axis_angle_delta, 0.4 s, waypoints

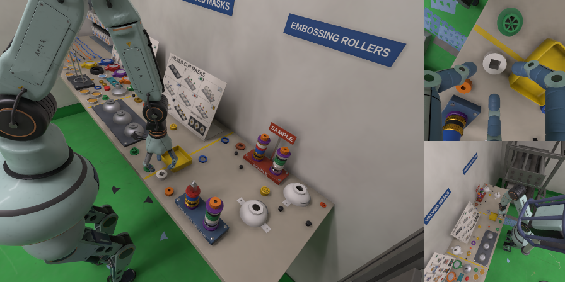R 275 -147 72, 1 -1 -100, 100 10 1, 54, tips 0 -35 146, 30 17 147, -30 17 146. Base. Camera -3 -640 678, 57 51 -65, 73 -67 11

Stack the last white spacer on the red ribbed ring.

position: 0.3 -0.3 -5.4; rotation: 0.01 0.03 -1.00 4.0; gripper: 5.4; thumb: 0.0 0.0 0.0; index: 0.0 0.0 0.0; middle: 0.0 0.0 0.0
base: 0.0 0.0 0.0
